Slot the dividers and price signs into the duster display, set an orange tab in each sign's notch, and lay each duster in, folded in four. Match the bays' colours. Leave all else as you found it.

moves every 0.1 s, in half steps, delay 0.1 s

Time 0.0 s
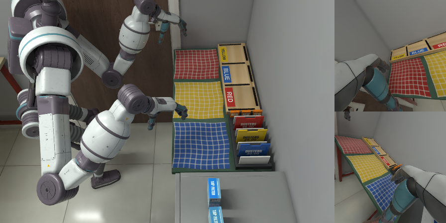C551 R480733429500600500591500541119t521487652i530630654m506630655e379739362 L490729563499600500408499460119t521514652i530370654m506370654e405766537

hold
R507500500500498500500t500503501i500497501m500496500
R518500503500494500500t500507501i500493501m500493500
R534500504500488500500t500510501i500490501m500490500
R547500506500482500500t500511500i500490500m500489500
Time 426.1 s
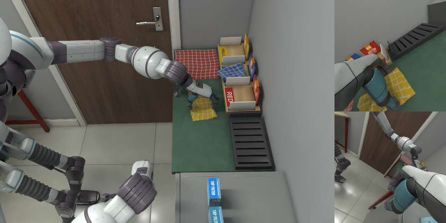C551 R462731356500600500504500600036t521530653i530586654m506586655e379710267 L523768476500600500400500497092t521498653i530386655m505386655e408729548

L501516506
L500516503
L502514501
L500512500
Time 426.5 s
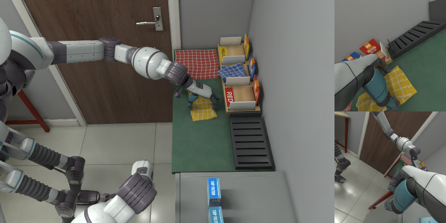C551 R462731356500600500504500600036t521530653i530586654m506586655e379710267 L523771477500600500400500497092t521498653i530386655m505386655e407730548

L500508500
L500508500500500503500
hold
Li500500499
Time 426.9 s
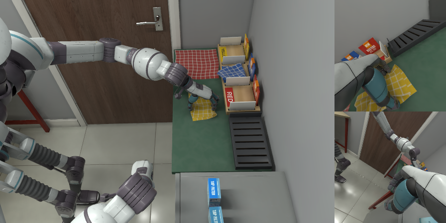C551 R462731357500600500504500600036t521530653i530586654m506586655e379710267 L523773477500600500400500497092t521498653i530386655m505386655e407731548

hold
hold
L500502500
L500504500
L500506500i500500501
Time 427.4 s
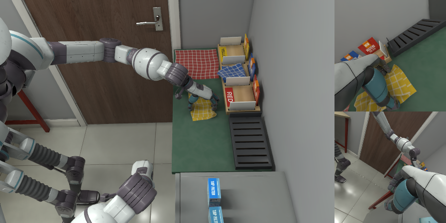C551 R462731356500600500504500600036t521530653i530586654m506586655e379710267 L523773477499600500400499497092t521498653i530386654m505386655e407731548

L500506500
L500506500
L500506500500500500500
hold
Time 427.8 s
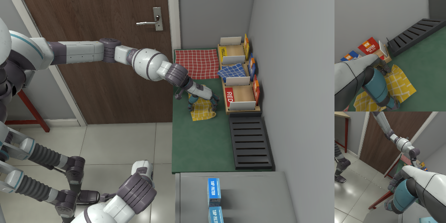C551 R462731356500600500504500600036t521530653i530586654m506586655e379710267 L523773477500600500400500497092t521498653i530386655m505386654e407731548

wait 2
L498506499
L500506497499504502500m501499501
L499506494499508502500
L497506490499512502500t500501500
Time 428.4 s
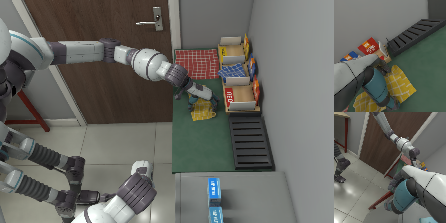C551 R462731357500600500504500600036t521530653i530586654m506586655e379710267 L523773477500600500400501499092t521498653i530386655m505386654e407731548

L495506487500516503500
L494506484500520503500
L496506482498522503500i500499500
L497506480498524503500t500497500i500501500m501501500
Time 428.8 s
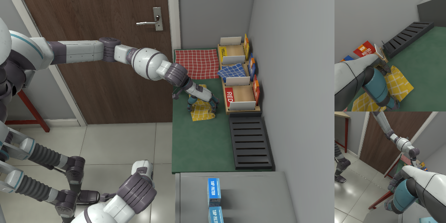C551 R462731357500600500504500600036t521530653i530586654m506586655e379710267 L523773475501600501401501510093t521499653i529385655m505385655e406731549

L495506479498524503500t500493500i500504500m501502499
L494506481498524503500t500489501i500506501m501503500
L494506481498524503500t500492500i501505500m501503500
L494506481498524503500t500497500m500503500
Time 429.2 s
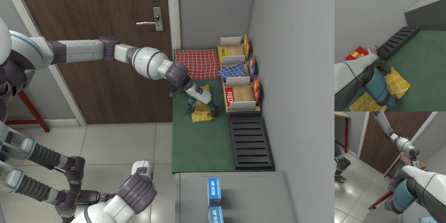C551 R462731357500600500504500600036t521530653i530586654m506586655e379710267 L522773471500600500403500526083t521491654i528388655m506387654e407730549

L493508483499524502500t501501500i501502500
L493506483500524503500t501501500i501502500m500502500
L493506483500524503500t501501500i501502500m500502500
L492506484499522502500
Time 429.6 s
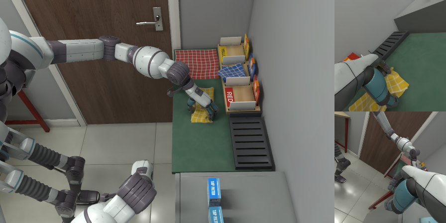C551 R462731357500600500504500600036t521530653i530586654m506586655e379710267 L521773468500600500409500542079t521490654i528390655m505390654e407729549

L490506486498522503500t500501500
L490506486499524504500
L490506486500524503500
L490506486500524503500
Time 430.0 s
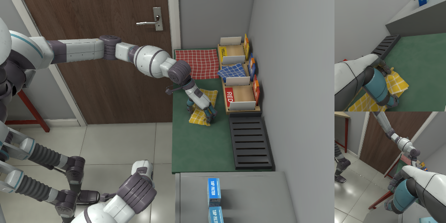C551 R462731357500600500504500600036t521530653i530586654m506586655e379710267 L519773466500600500417500556079t521490654i529391655m505392654e408728549

L490506486500524503500
L489506485500524503500
L489506485500522503500
L492506487500520503500
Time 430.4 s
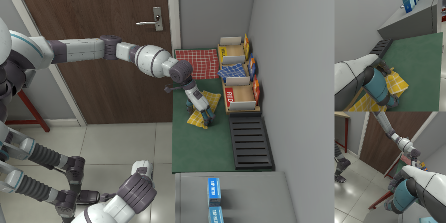C551 R462731357500600500504500600036t521530653i530586654m506586655e379710267 L518773463500600500427500568079t521491654i529391655m505392654e409727549

L494506488500518503500
L493506490500516503500
L494506491500512503500
hold
